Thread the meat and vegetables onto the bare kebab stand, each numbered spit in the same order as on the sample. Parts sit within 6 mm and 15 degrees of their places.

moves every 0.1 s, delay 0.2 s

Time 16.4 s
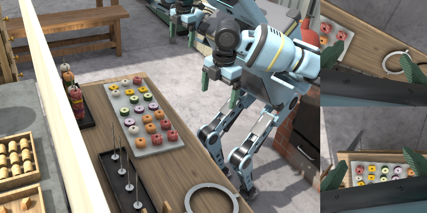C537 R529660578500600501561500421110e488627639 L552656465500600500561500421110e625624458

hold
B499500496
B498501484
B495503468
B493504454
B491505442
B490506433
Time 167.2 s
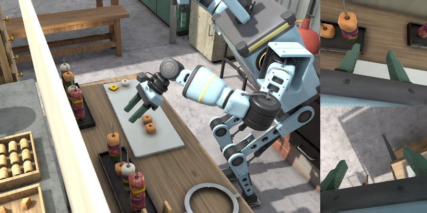C537 R530659633501600501519500402110e538635703 L478682480433571478469500595052e580657455

L492509555500508500500e475502517
L493509556501508500500e475500519
L493508556501508500500e475499521
L493508556500508500500
L492509555500508500500
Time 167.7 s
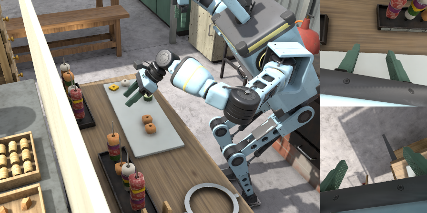C537 R530659633501600501519501402110e538634703 L474686510430571488483500599052e566658465

L492509555500509500500
L493509555500508500500
L493509555500507500500e477501530
L493508556500507500500
L493508555500507500500
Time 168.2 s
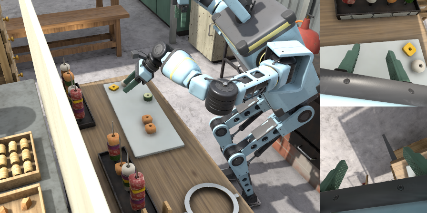C537 R530660633501600501519501402110e538635703 L470691540429571498498500600052e552660480

L493510554500507500500
L494515548500506500500
L495520540501504500500
L497520524501502500500e494508517
L498516510
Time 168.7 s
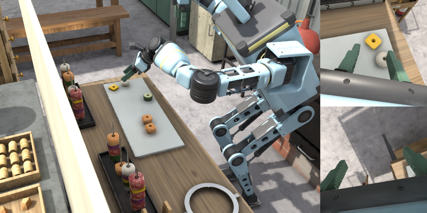C537 R530660633501600501519501402110e538635703 L467698567430571507510500600052e543664499

L499508503
hold
hold
hold
L500501499
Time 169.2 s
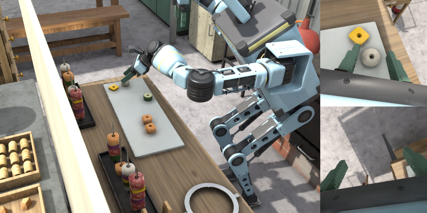C537 R530660633501600501519500402110e538635703 L466703572430571508511500599052e542665501

L500503499
L500505500
L500506500
L500506500
L500506500
L500505500
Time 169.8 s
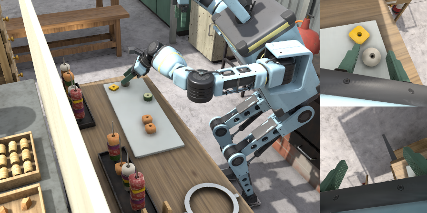C537 R530660633501600501519500402110e538635703 L466705572430571508511500599052e542667501

L500506500
L500506500
L500506500
L500505500
L500504500
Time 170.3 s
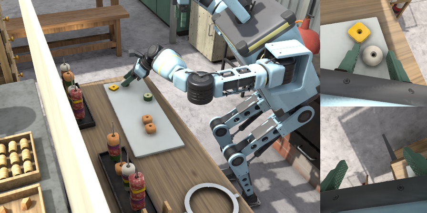C537 R530660633501600501519500402110e538635703 L466708572430571508511500599052e543668501

hold
hold
L500500500500500500497
L500500500500500500496
hold
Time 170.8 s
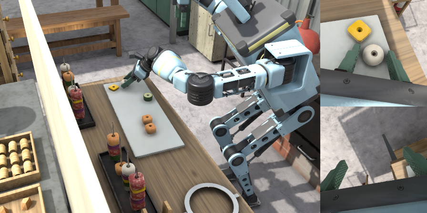C537 R530660633501600501519500402110e538635703 L466710572430571508511500599052e543669501

L500500500500500500497
hold
L500500500500500500497
hold
L500500500500500500497
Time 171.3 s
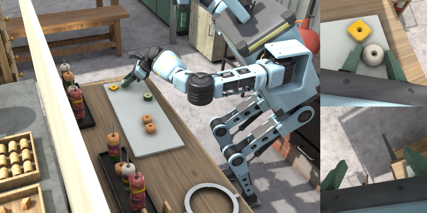C537 R530660633501600501519500402110e538635703 L466710572430571508511500599042e543669501

hold
hold
hold
L500500500500500500497
L500500500500500500496
L500500500500500500509
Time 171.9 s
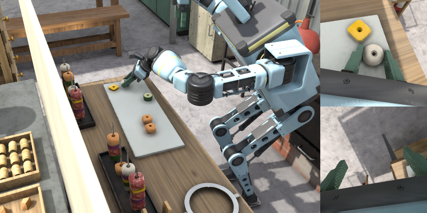C537 R530660633501600501519500402110e538635703 L466710572430571508511500599038e543669501

L500500500500500500497
L500500500500500500496
L500500500500500500509
hold
L500500500500500500497
L500500500500500500509
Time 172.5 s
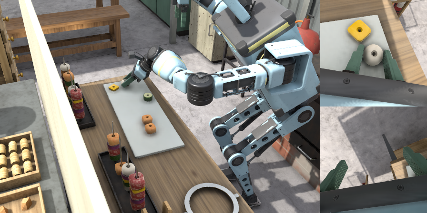C537 R530660633501600501519500402110e538635703 L466710572430571508511500599037e543669501

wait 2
L500495500
L500488500500500500509
L500476497
L501464494500499500500
L502463481499497500500
L503469464500495500500e510481475
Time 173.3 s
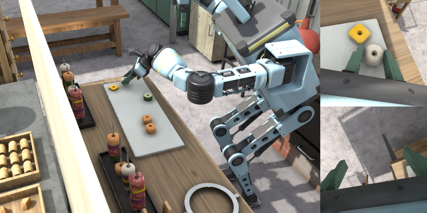C537 R530660633501600501519500402110e538635703 L466703571430571508510500599038e543664500

L504478452500494500500e515485466
L504483447500494500500
L505486447500493500500
L505485447500493500500
L504485447500492500500
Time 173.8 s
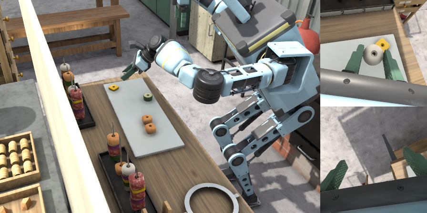C537 R530660633501600501519500402110e538635703 L468690552429571502502500600038e548658487

L504485446500492500500e521492473
L505486446499492500500e522493474
L505486446499492500500e521495477
L505486447500492500500e521495479
L504486446500491500500e521494481
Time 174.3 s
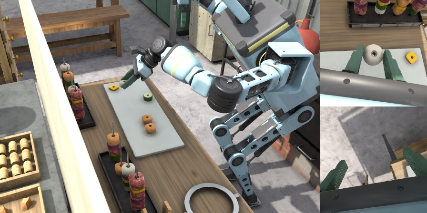C537 R530660633501600501519500402110e538635702 L470681521430570490487500599038e562655469

L505485447500491500500e520496483
L505485447500492500500e519496485
L505487446500493500500e520497485
L504486446500493500500e519495487
L505487447500493500500
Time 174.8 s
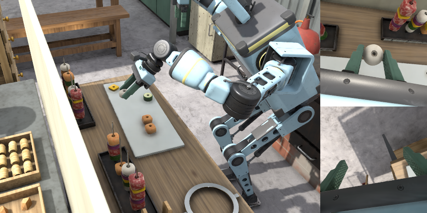C537 R530659633501600501519500402110e538635703 L473673492432571480472500596038e573653460

L505484448500494500500
L505487450500495500500
L504487453499496500500
L503491464499497500500
L502493477
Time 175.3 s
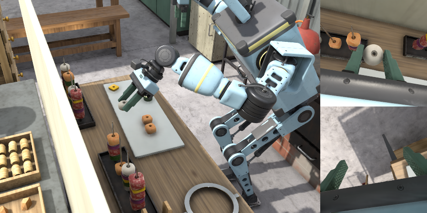C537 R530660633501600501519500402110e538635703 L475666464435571473461500592038e581651455

L501496489
hold
L500500499
hold
hold
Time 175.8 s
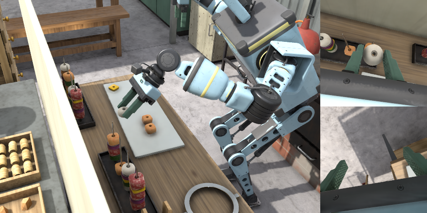C537 R530660633501600501519500402110e538635703 L476663455435571471460500592038e582651454

L493501497
L484501493
L480503492
L481504493
L487505495
L493507497
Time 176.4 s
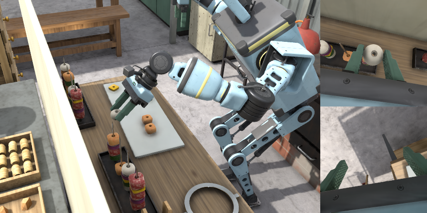C537 R530660633501600501519501402110e538634703 L469664452435571471460500592038e576651457

L497511498
L499514499e502503498
L501520500e505506496
L501525500e504510496
L500527500e505510496
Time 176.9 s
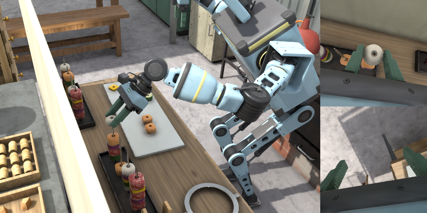C537 R530660633501600501519500402110e538634703 L467671451435571471460500591038e576653457

L499521500
L500515500
L500507500500500500514
hold
hold
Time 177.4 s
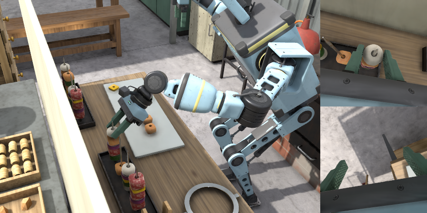C537 R530659633501600501519501402110e538635702 L467681451435571471460500592042e577657456

hold
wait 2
L505496502
L512492505
L522485511
L528480518501502500500
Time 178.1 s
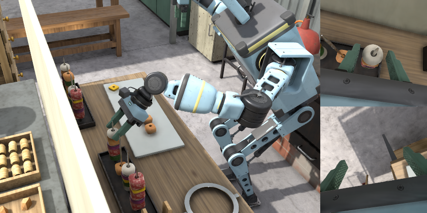C537 R530660633501600501519501402110e538635702 L468681451435571471460500592052e578657456

L523484532501507500500
L512494544500511500497
L498504552500513500500
L489510554500515499500e485499508
L486512555500516499500
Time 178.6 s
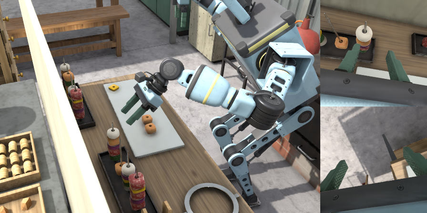C537 R530660633501600501519500402110e538635702 L478674468432570479470500595052e584656453

L486512555500516500500
L486514554500516500500
L486512554500517501500
L486512554501518501500
L486512554501518500500e479504516
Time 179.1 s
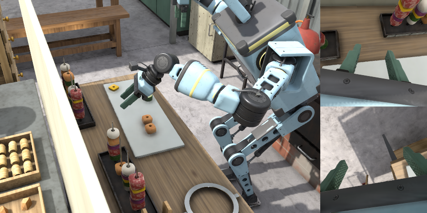C537 R530660633501600501519500402110e538634703 L471680497430571499499500600049e573658459

L486513554500518500500e477503519
L486512554500517500500e476505522
L487512554500517500500e476506524
L487512554500517500500
L487513553500516500500
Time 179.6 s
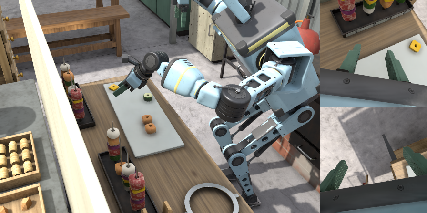C537 R530659633501600501519501402110e538634703 L463687526433571522531500595049e560661470

L486512553500515501500
L487513553500514501500
L488515551501512500500
L490523540500510500500
L493530528500508500500
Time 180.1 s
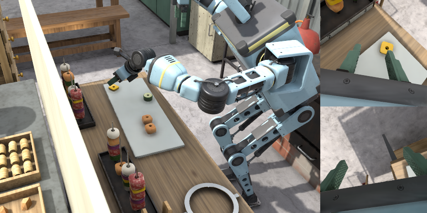C537 R530660633501600501519501402110e538635703 L456694555442571540557500582049e548666488

L496528514
L499518505
L500508500500500501500
L500503500
hold
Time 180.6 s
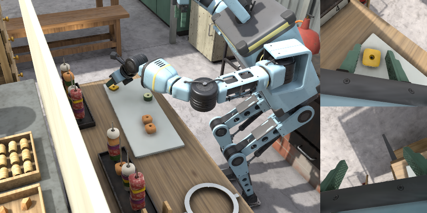C537 R530660633501600501519501402110e538635703 L454706565446571545564500577049e545672494

hold
hold
L500502500
L500504500
L500506500500500500497
L500506500500500500496
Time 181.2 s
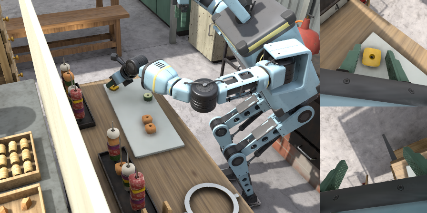C537 R530660633501600501519500402110e538635703 L454707565446571545564500577049e545672494

L501506500
L501505500500500500497
L500503500
L500501500500500500497
hold
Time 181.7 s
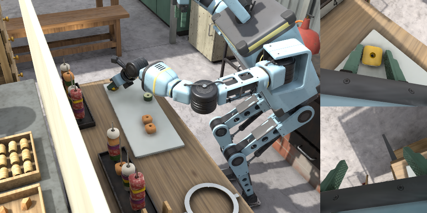C537 R530660633501600501519500402110e538635703 L454710565446571545564500576042e546674494

L500500500500500499497
hold
L500500500500500500500
L500498500
L500492500
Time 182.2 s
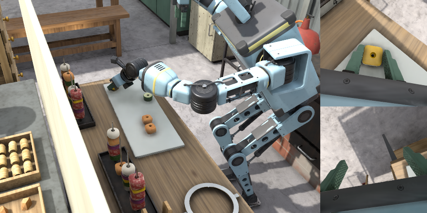C537 R530660633501600501519500402110e538635703 L454710565446571545564500577037e545674495

L500481499e499487498
L501468496500499500500
L503460487500496500500
L506463471500492500500
L509470458500490500500
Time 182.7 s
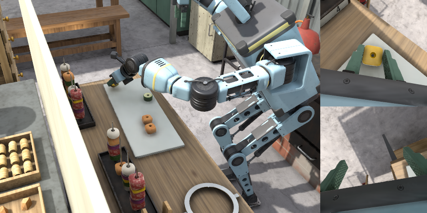C537 R530660633501600501519500402110e538635703 L454700564445571545563500577037e546667492

L510476451500489500500
L511479449500488500500
L511481448500487500500
L511481448500486500500e523488472
L511481448500485499500e523487475
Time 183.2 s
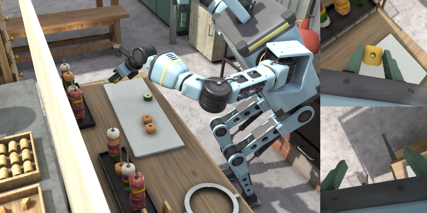C537 R530660633501600501519500402110e538635703 L459685540437571533546500589037e556660475

L511480448500484500500e523488477
L511482448500484500500
L511481448500485500500
L511480447500484499500
L511480447500484499500
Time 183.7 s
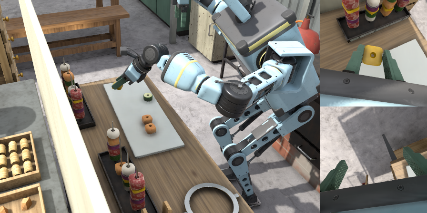C537 R530660633501600501519500402110e538634703 L465675512430570514520500598037e568655463

L511480447500484500500
Re500500499 L511481447500484500500e518490489
L512481447500485500500
L512483447499486500500
L512488446499486500500
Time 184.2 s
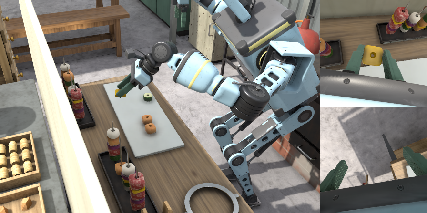C537 R530660633501600501519500402110e538635703 L471665484430571494490499600037e577650457

L512496446500487500500
L512502445500488500500
L512506447500489500500e515503492
L511508450500491500500e514501493
L510506457500494500500
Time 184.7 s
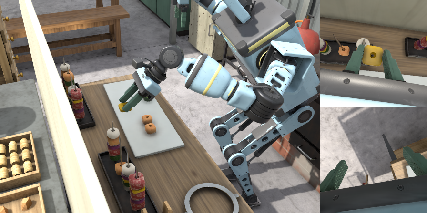C537 R530660633501600501519500402110e538634703 L478661455433571477467500594037e586651452

L507504471500497500500
L503503484
L501501493
hold
hold
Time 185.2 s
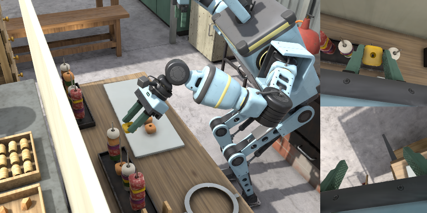C537 R530660633501600501519500402110e538634703 L481664438435571472460500592037e589652450

hold
L492501497
L485502494
L483503494
L486503495
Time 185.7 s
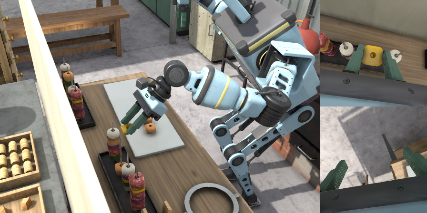C537 R530660633501600501519501402110e538634703 L478664436435571472460500592037e586652452

L491505497
L496508498
L498512499
L500517500
L500523500
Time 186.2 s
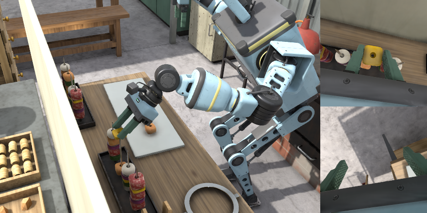C537 R530660633501600501519500402110e538634703 L474668435435571472460500592037e583653453

L500528500
L500533500
L500536500
L500538500
L500537500e503511498
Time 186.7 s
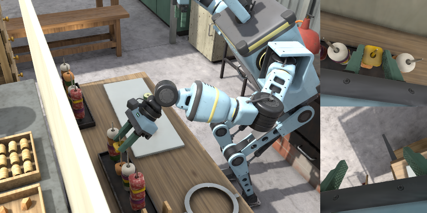C537 R530660633501600501519500402110e538634703 L474683435435571472460500592037e585659452

L500531500e503508499
L500522500e502504499
L500514500e501503499
L500506500500500500512e500504500
L500501500e500501500
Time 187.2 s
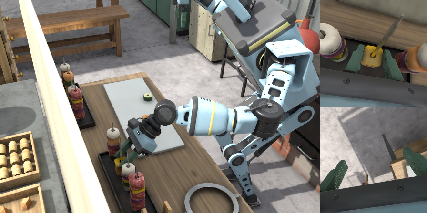C537 R530660633501600501519501402110e538635703 L474698435435571472460500592037e587663451

hold
hold
hold
hold
L505497502
L512492505
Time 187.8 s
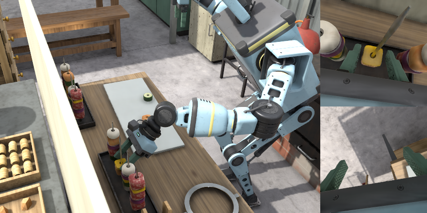C537 R530660633501600501519500402110e538635703 L474698435435571472460500592049e587663451

L522484510
L529480515500502500500
L527481520500509500500
L520486522500516500500
L513491524500519499500
